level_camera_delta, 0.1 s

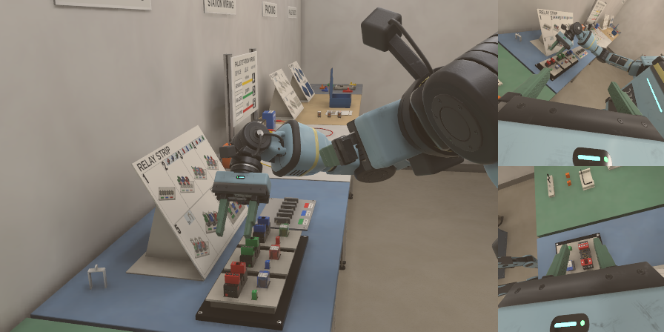R -40 387 881, -18 69 -70, -97 0 25, 46. L 137 117 506, -11 34 93, 93 -29 21, 110. Base. Camera 542, -1 28 96, 100 3 0

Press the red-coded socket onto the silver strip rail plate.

R498514499501501500500 L500500500 B500500500
